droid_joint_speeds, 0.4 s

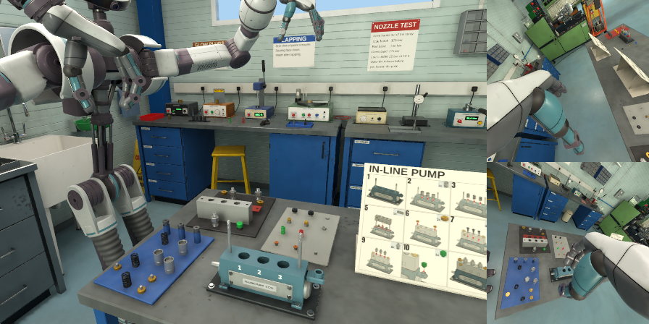R joints 19 72 26 130 107 -92 -11, 403 -370 479, 0 0 -100, 58 81 0, 46, tips 22 24 153, 34 90 154, 9 91 154. L joints 107 61 -58 106 71 -106 51, 635 371 638, -1 0 -100, -96 -27 1, 119, tips 21 14 152, 30 -130 154, 6 -130 154. Torso joints 557. Base. Camera 873 -817 540, -36 88 -32, 93 37 -3

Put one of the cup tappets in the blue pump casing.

[-0.19, -0.29, -0.26, 0.15, -0.11, 0.02, -0.59, 0.60, 0.000, 0.007, -0.001, 0.000, 0.000, 0.000, 0.000, 0.000, 0.000, 0.00, 0.01, 0.00, 0.00, 0.00, 0.00, 0.00, 0.00, 0.000, 0.000, 0.000, 0.000, 0.000, 0.000, 0.000, 0.000, 0.000, 0.000, 0.000, 0.000, 0.000]
